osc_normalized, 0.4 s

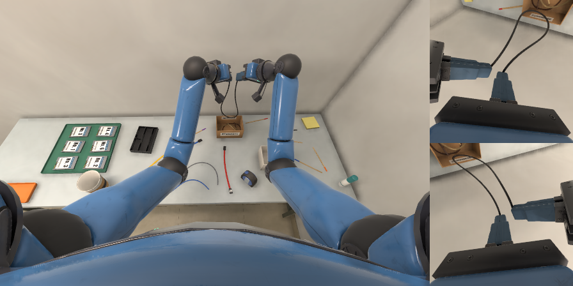R 685 -90 1133, 59 52 -62, -27 85 46, 0. L 681 -43 1133, 63 -48 -61, 20 86 -46, 0. Base. Camera 98 1 1596, 51 1 -86, 2 -100 0

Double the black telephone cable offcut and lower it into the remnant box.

[-0.017, -0.007, -0.084, 0.000, 0.000, 0.000, 0.99, -0.017, -0.001, -0.084, 0.000, 0.000, 0.000, 1.00, 0.000, 0.000, 0.000]
